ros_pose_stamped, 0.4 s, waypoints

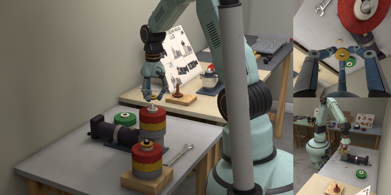R 384 -193 188, 1 0 -100, 94 35 1, 33, tips 0 -24 147, 21 12 146, -22 13 146. Base. Camera -313 1078 747, 46 -81 -36, -87 -49 -2
pose: {position: {x: 0.3841, y: -0.1930, z: 0.1880}, orientation: {x: 0.572, y: 0.820, z: 0.003, w: 0.005}}
gripper: {position: 0.0334}
thumb: {thumb_x: 0.0000, thumb_y: -0.0238, thumb_z: 0.1466}
index: {index_x: 0.0214, index_y: 0.0123, index_z: 0.1462}
middle: {middle_x: -0.0222, middle_y: 0.0130, middle_z: 0.1462}
base: {forward: 0.0000, left: 0.0000, turn_left: 0.000}

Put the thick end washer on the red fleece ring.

pose: {position: {x: 0.3441, y: -0.1174, z: 0.2268}, orientation: {x: 0.632, y: 0.775, z: 0.003, w: 0.001}}
gripper: {position: 0.0193}
thumb: {thumb_x: 0.0000, thumb_y: -0.0130, thumb_z: 0.1426}
index: {index_x: 0.0086, index_y: 0.0055, index_z: 0.1404}
middle: {middle_x: -0.0094, middle_y: 0.0051, middle_z: 0.1404}
base: {forward: 0.0000, left: 0.0004, turn_left: 0.001}
